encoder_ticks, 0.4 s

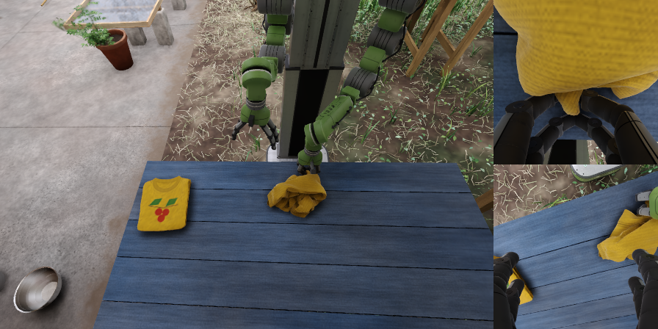R joints 9 -38 94 67 103 165 19, 427 -264 1070, 7 -4 -100, 26 97 -2, 126, tips 18 -74 147, 18 74 147, -18 74 147, -18 -74 147. L joints -37 -8 41 59 143 113 -89, 408 -49 821, 1 0 -100, 1 -100 0, 0, tips 18 2 147, 18 -13 147, -18 -5 147, -18 5 147. Torso joints 795. Base. Camera 984 -219 1750, -55 -8 -83, -6 100 -6
2156,1611,3119,2814,3216,3926,2267,126,18,-74,147,18,74,147,-18,74,147,-18,-74,147,1623,1958,2517,2724,3670,3328,1038,0,18,2,147,18,-13,147,-18,-5,147,-18,5,147,795,0,0,2048

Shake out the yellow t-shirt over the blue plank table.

2156,1610,3119,2815,3216,3926,2267,126,18,-74,147,18,74,147,-18,74,147,-18,-74,147,1609,1895,2605,2788,3599,3412,1002,0,18,-26,129,18,28,122,-18,33,120,-18,-33,120,796,0,0,2048
